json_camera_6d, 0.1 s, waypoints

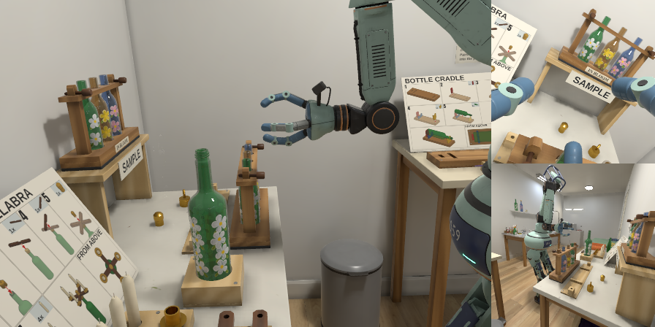R 51 -94 925, -99 6 8, 6 -30 95, 75, tips 0 -46 146, 40 23 146, -40 23 146. Base. Camera 507, -6 -95 -31
{"arm": {"position": [0.051, -0.094, 0.925], "rotation": [-0.082, -0.951, -0.298, 0.062, -0.303, 0.951], "gripper": 0.075, "thumb": [0.000, -0.046, 0.146], "index": [0.040, 0.023, 0.146], "middle": [-0.040, 0.023, 0.146]}, "base": [0.000, 0.000, 0.000]}

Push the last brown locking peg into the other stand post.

{"done": true}
